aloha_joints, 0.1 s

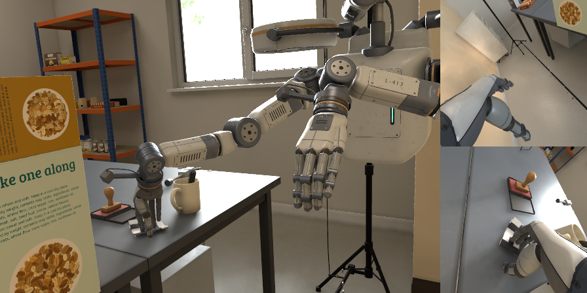R joints 59 23 19 26 -36 -92 95, 469 -495 758, 4 10 -99, -56 -82 -10, 49, tips 15 14 125, 21 78 125, 4 79 125, -12 80 122, -27 82 110. L joints 77 13 -68 87 42 -93 64, 531 -16 931, 0 0 -100, -100 0 0, 96, tips 15 12 123, 21 -106 124, 4 -106 125, -13 -107 122, -28 -104 102. Torso joints 502. Camera 1153 202 1136, -82 -54 -17, -54 84 -7
[1.348, 0.221, -1.192, 1.520, 0.725, -1.617, 1.109, 1.00, 0.015, 0.012, 0.123, 0.021, -0.106, 0.124, 0.004, -0.106, 0.125, -0.013, -0.107, 0.122, -0.028, -0.104, 0.102, 1.029, 0.400, 0.334, 0.460, -0.630, -1.609, 1.660, 0.51, 0.015, 0.014, 0.125, 0.021, 0.078, 0.125, 0.004, 0.079, 0.125, -0.012, 0.080, 0.122, -0.027, 0.082, 0.110, 0.502]

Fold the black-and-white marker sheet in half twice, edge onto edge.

[1.349, 0.220, -1.192, 1.517, 0.725, -1.617, 1.108, 1.00, 0.015, 0.012, 0.123, 0.021, -0.106, 0.124, 0.004, -0.106, 0.125, -0.013, -0.107, 0.122, -0.028, -0.104, 0.102, 1.040, 0.398, 0.333, 0.438, -0.629, -1.601, 1.668, 0.53, 0.015, 0.014, 0.125, 0.022, 0.081, 0.126, 0.005, 0.080, 0.126, -0.012, 0.080, 0.122, -0.027, 0.082, 0.110, 0.502]
